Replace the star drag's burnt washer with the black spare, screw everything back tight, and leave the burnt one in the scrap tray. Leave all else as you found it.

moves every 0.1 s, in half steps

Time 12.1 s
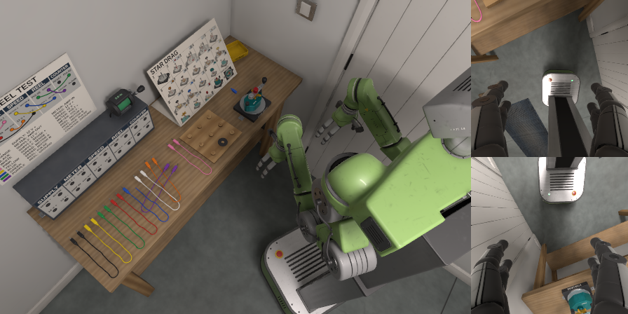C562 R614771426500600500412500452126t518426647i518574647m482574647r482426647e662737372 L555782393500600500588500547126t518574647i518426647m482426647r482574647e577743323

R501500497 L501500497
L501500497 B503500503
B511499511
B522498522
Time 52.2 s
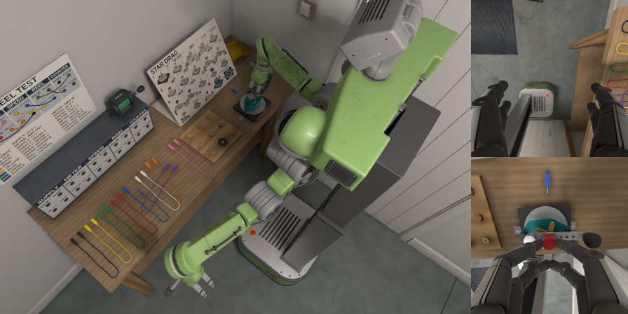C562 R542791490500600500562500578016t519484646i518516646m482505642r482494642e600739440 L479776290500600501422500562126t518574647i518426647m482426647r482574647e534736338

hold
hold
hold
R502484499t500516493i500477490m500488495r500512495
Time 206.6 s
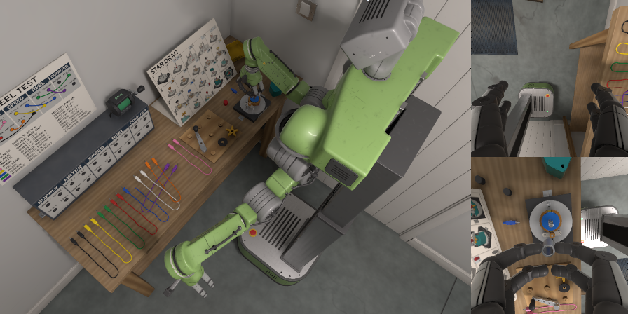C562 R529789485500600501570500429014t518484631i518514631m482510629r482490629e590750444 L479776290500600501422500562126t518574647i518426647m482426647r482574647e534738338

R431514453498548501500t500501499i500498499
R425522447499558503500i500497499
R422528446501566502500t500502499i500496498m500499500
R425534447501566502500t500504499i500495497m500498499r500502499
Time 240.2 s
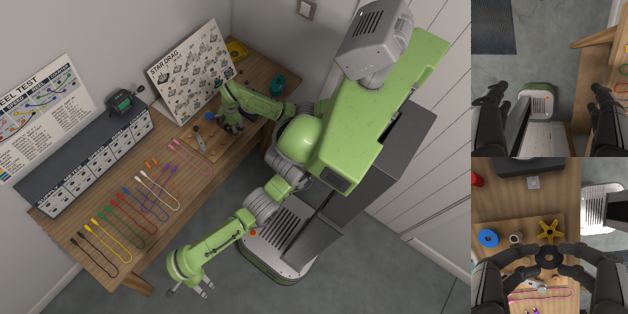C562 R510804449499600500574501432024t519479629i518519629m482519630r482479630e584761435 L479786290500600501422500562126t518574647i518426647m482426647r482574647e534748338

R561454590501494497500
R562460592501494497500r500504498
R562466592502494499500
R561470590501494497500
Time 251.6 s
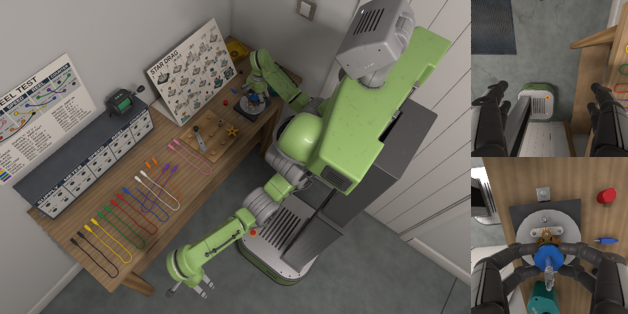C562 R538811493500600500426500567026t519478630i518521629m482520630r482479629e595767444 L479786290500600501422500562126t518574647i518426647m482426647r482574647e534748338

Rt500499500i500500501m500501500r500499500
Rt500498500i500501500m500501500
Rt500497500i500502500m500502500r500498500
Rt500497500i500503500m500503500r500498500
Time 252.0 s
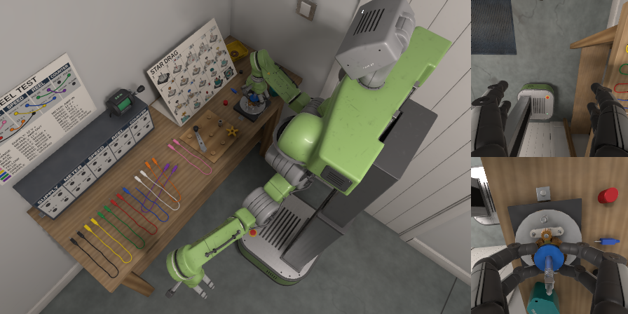C562 R538812493500600500426500567030t519476630i518522630m482521630r482477630e595767444 L479786290500600501422500562126t518574647i518426647m482426647r482574647e534748338

Rt500497500i500503500m500504500r500497500
Ri500503500m500504500
hold
Rt500500501r500499501
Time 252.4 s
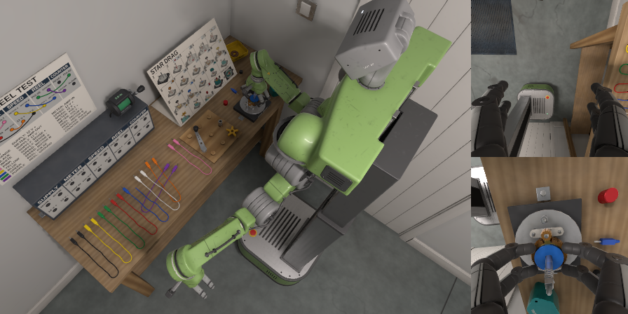C562 R538812493500600500426500567036t519473630i518526630m482526630r482474630e595767444 L479786290500600501422500562126t518574647i518426647m482426647r482574647e534748338

R504496500m500501501
R504488500
R502476499
R502468499
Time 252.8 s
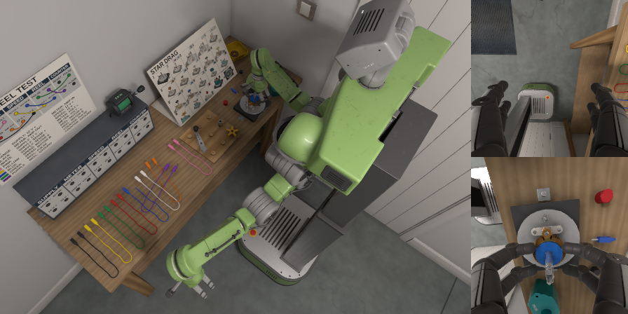C562 R538808493499600500426499567036t519474631i518526630m482527631r482474631e595766444 L479786290500600501422500562126t518574647i518426647m482426647r482574647e534748338

R502470499
R504482500
R503492501
hold
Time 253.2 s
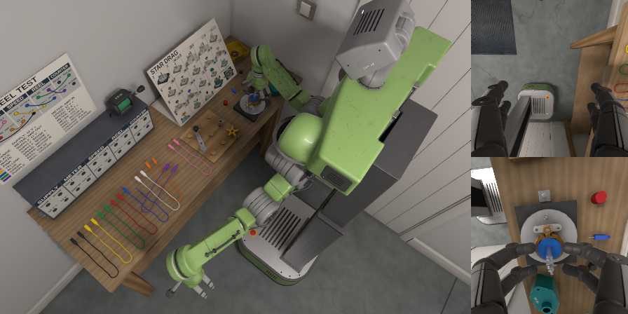C562 R538805493499600500426500567036t519474631i518526630m482527631r482474631e594765444 L479786290500600501422500562126t518574647i518426647m482426647r482574647e534748338

hold
R499482496500496500500t499503500i500498501m500497500r500503500
R493464492500490500500t499502500i500498500m500498499r500502499
R484450487500484500500t500504499i500495499m500494498r500505498
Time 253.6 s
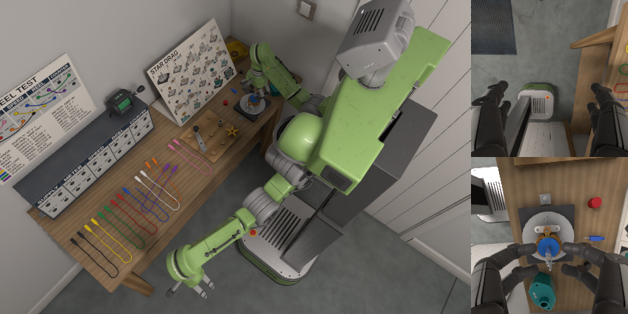C562 R537800492500600500423500564032t518476631i518524630m482525630r482476630e593763445 L479786290500600501422500562126t518574647i518426647m482426647r482574647e534748338

R476444481500478500500t501500500i500499500m500499500r500501500
R460438472500468500500t500501499i500497499m500497499r500503499
R447440462500458500500t500500501i500500501m500500501r500501501
R429456452498448501500t499500500i500498500m500498500r500502500
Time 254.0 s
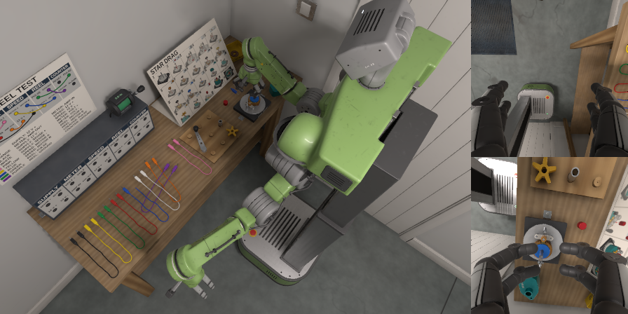C562 R527788486500600500409499542029t518477630i518522630m482522630r482478630e588755445 L479786290500600501422500562126t518574647i518426647m482426647r482574647e534748338

R416482441498442501500t500503499i500495499m500495499r500505499
R414510440500440500500t500501500i500499500m500499500r500501500
R420532444500442500500i500501501m500501501r500499501
R429548452499448503500i500503501
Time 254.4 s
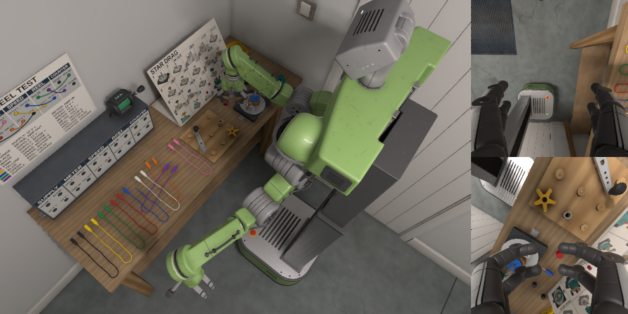C562 R509791473501600500400501500026t518478630i518521630m482521630r482479630e577753445 L479786290500600501422500562126t518574647i518426647m482426647r482574647e534748338

R442554460499456503500
R456556467499466503500
R467554474500472504500
R477552483500478504500
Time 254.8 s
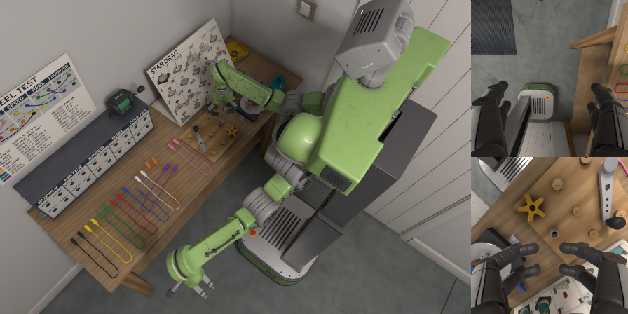C562 R500803467501600500403500476028t518478631i518522631m482522631r482478631e571756443 L479786290500600501422500562126t518574647i518426647m482426647r482574647e534748338

R486546490501484504500
R493540494501492502500
R499532498501496502500
R503518501
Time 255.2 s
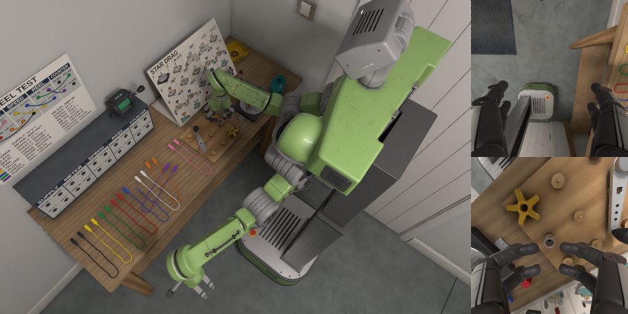C562 R498811466500600500405500470028t518478631i518522631m482522631r482478631e571759443 L479786290500600501422500562126t518574647i518426647m482426647r482574647e534748338

hold
hold
R503512501
R501526502
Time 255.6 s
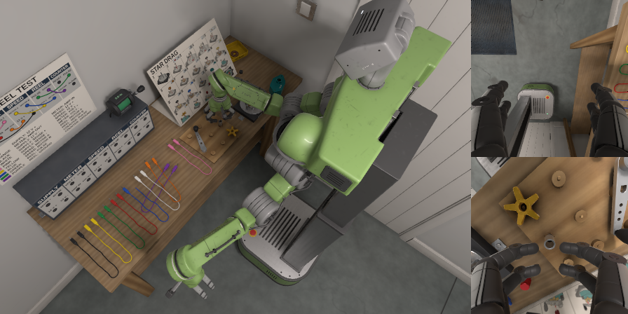C562 R498813466500600500405500470028t518478631i518522631m482522631r482478631e571759442 L479786290500600501422500562126t518574647i518426647m482426647r482574647e534748338

R503530501
R502522499
R502512499
R502502499
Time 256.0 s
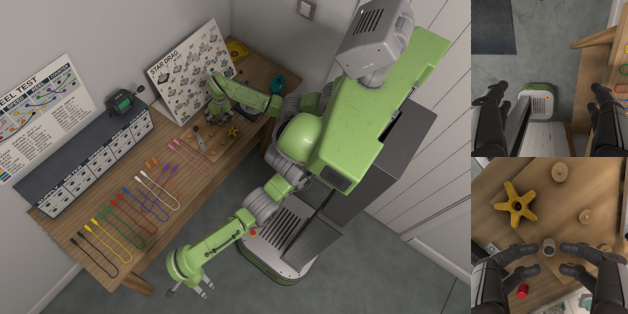C562 R498817466500600500405500470028t518478631i518522631m482522631r482478631e571760442 L479786290500600501422500562126t518574647i518426647m482426647r482574647e534748338

hold
hold
Rt500504500i500497500m500497500r500503500
Rt500506500i500495500m500495500r500505500
Ri500495500m500495500r500505500
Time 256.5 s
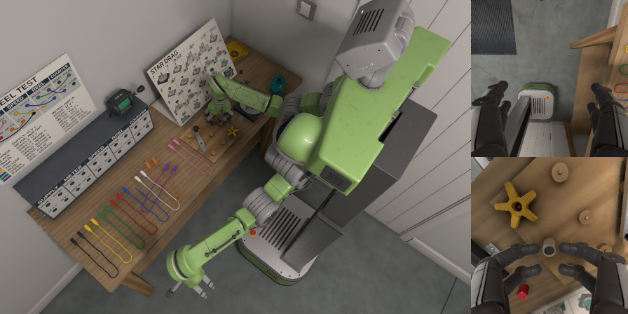C562 R498817466500600500405500470023t518481631i518520631m482520631r482481631e571760442 L479786290500600501422500562126t518574647i518426647m482426647r482574647e534748338

Rt500504500i500495500m500495500r500505500
Ri500495500m500495500r500505500
Rt500502500
Rt500499499i500498499m500498499r500501499
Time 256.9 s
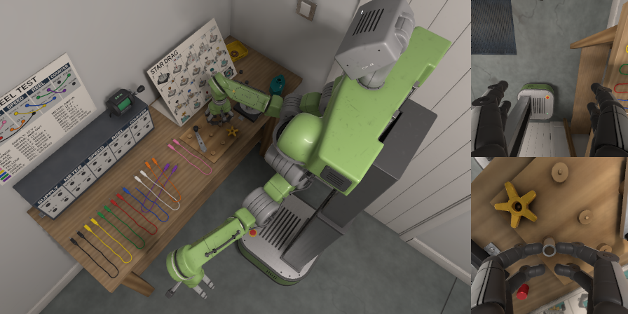C562 R498817466500600500405500470015t518484631i518516631m482514631r482487631e571760442 L479786290500600501422500562126t518574647i518426647m482426647r482574647e534748338

R503500501t500501498i500495497m500496497r500504497
Rt500504496i500491494m500492495r500507495
Rt500506497i500491495r500508496
R503496501t500507497i500490496m500493497r500508497
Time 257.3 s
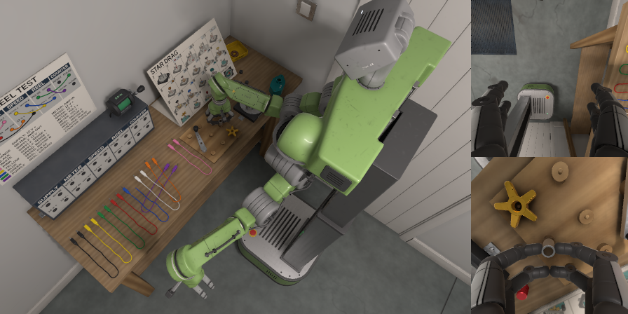C562 R498817466500600500405500470013t518484629i518514629m482508627r482492627e571760442 L479786290500600501422500562126t518574647i518426647m482426647r482574647e534748338

R503484501
R504470500t500507497i500490496m500496499
R511458507498506501500t500506498m500497500r500502500
R522450513500514500500t500504499i500493497m500499501r500500501
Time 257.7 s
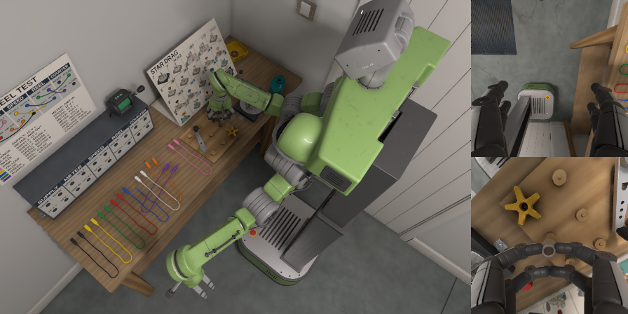C562 R499811467499600500404499473013t518485630i518514630m482506627r482494627e572760443 L479786290500600501422500562126t518574647i518426647m482426647r482574647e534748338

R537442525500524500500t500503499i500494498m500501501r500499501
R554442536499534498500i500496498m500502501r500498501
R569442547499546498500t500502499i500497499m500503501r500497501
R580444556499556498500
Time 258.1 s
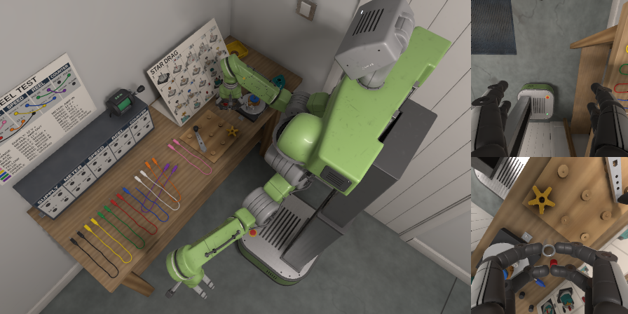C562 R508800473499600500400499495014t518485631i518514631m482508629r482492628e577759444 L479786290500600501422500562126t518574647i518426647m482426647r482574647e534748338

R585452558499560498500t500501499i500497499m500503501
R584458559499560498500r500498501
R580466556499554498500i500498499
R575474553499548498500
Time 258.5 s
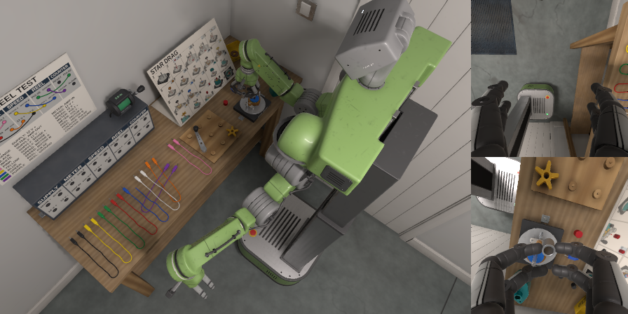C562 R527790486498600500408499540014t518484630i518515631m482511629r482489630e586757446 L479786290500600501422500562126t518574647i518426647m482426647r482574647e534748338

R569482547499540498500t500503499i500496498m500499500r500501500
R563490543499532498500i500495498m500498499r500502499
R554500536501524497500t500504499i500494497m500497499r500503499
R543510529501516497500m500498499r500502499
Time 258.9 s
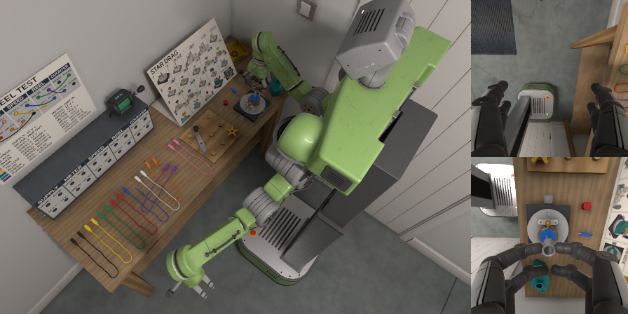C562 R539789495499600500419499558014t518485631i518514631m482509629r482491629e592755447 L479786290500600501422500562126t518574647i518426647m482426647r482574647e534748338

R526518518499510498500t500503499i500495498
R512522508t500502499i500496499m500501501r500499501
R504516500i500497499m500502501r500498501
R502506499502500499500t500501499
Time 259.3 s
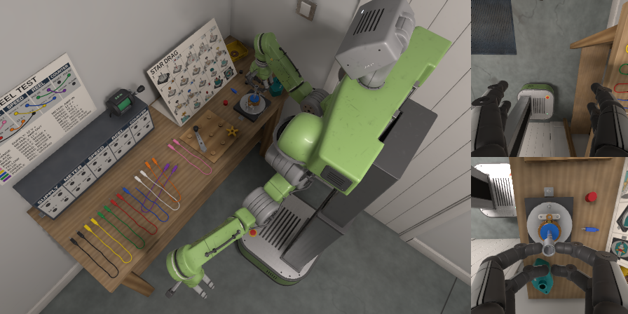C562 R541793497500600499421500561014t518484631i518515631m482509629r482491629e593757447 L479786290500600501422500562126t518574647i518426647m482426647r482574647e534748338

R502500499
Ri500497498m500502500r500498500
R504500499i500498499m500502501r500498501
R502512499
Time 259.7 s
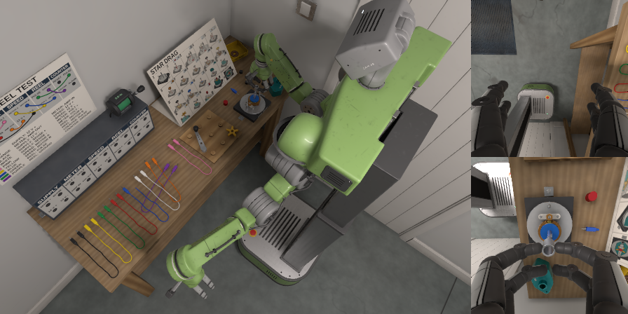C562 R541793496500600500421500561014t518484631i518515631m482511630r482489630e593758447 L479786290500600501422500562126t518574647i518426647m482426647r482574647e534748338

R501524502t500503499i500496498m500499500r500501500e503510497
R501526502t500504498i500495497m500497498r500503498e505508496
R502520499e505506496
R504510499i500494498m500497499r500503499
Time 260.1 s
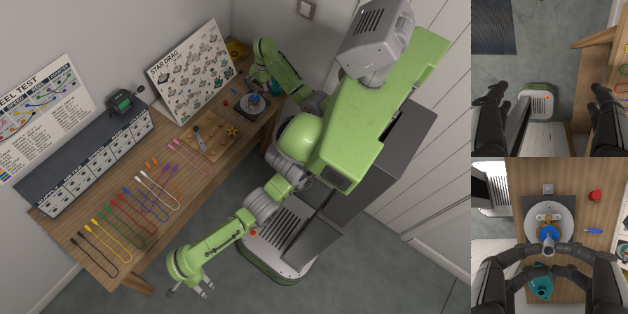C562 R541798497500600500421500561014t518484631i518514631m482509628r482491629e594759446 L479786290500600501422500562126t518574647i518426647m482426647r482574647e534748338

Rt500503499
R502500499
Ri500495498
R502502499i500496498m500502501r500498501
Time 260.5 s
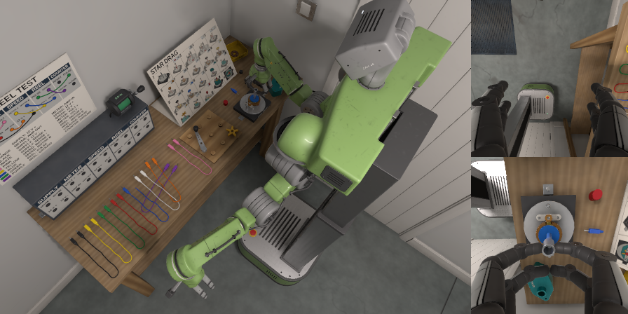C562 R541798497500600500421500561014t518484631i518514631m482508629r482492629e594760446 L479786290500600501422500562126t518574647i518426647m482426647r482574647e534748338

R502514499t500502499i500497498
R502526499
R503532501m500502501r500498501
R503530501i500497499
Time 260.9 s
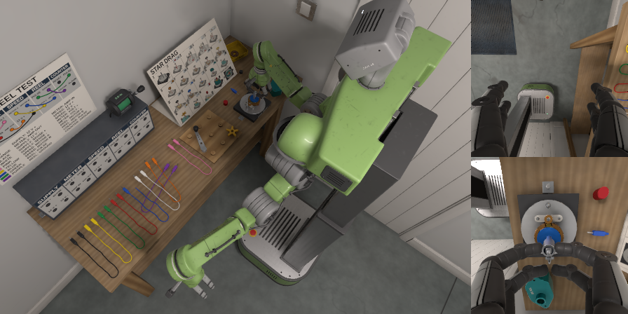C562 R541804497500600500421500561014t518484631i518514631m482510630r482490630e594762446 L479786290500600501422500562126t518574647i518426647m482426647r482574647e534748338

R504526499
R504520499t500501499i500498499
R502510499t500501500i500499500
Rt500499500i500500499
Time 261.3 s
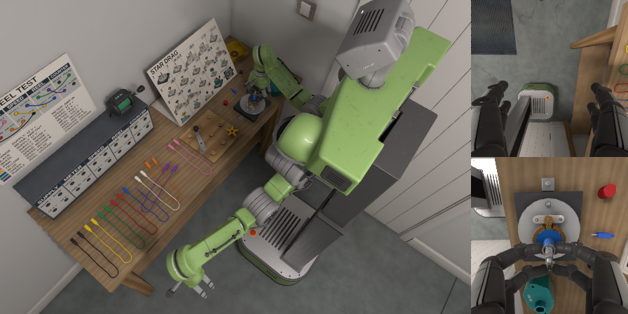C562 R541808497500600500421500561015t518484631i518515631m482511630r482489630e595764445 L479786290500600501422500562126t518574647i518426647m482426647r482574647e534748338

Rt500499500i500501500m500501500r500499500
Rt500498500i500502500m500502500r500498500
Rt500497500i500503500m500503500r500497500
Rt500495500i500506500m500508500r500492500
Rm500509500r500491500
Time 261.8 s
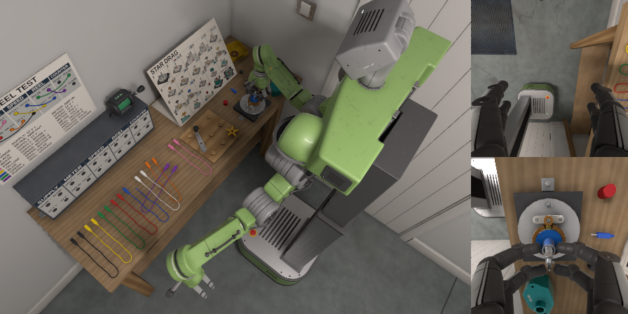C562 R541808497500600500421500561022t518480631i518518631m482514630r482486630e595764445 L479786290500600501422500562126t518574647i518426647m482426647r482574647e534748338

Rt500497499i500504499r500492500
hold
hold
Rm500501500
Rt500501500
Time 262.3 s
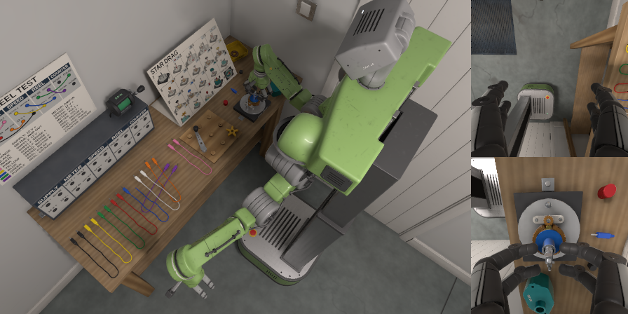C562 R541808497500600500421500561028t518478630i518522630m482521630r482478630e595764445 L479786290500600501422500562126t518574647i518426647m482426647r482574647e534748338

hold
hold
R502476499
R503452501
R503440501
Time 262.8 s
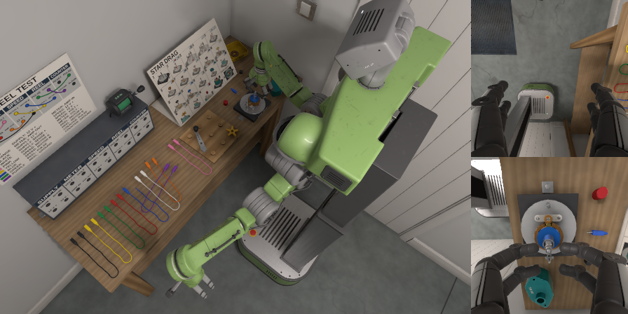C562 R541803497500600500421500561028t518478630i518522630m482522630r482478630e594762445 L479786290500600501422500562126t518574647i518426647m482426647r482574647e534748338

R504446499
R502466499e499470503 Le500502500
hold
hold
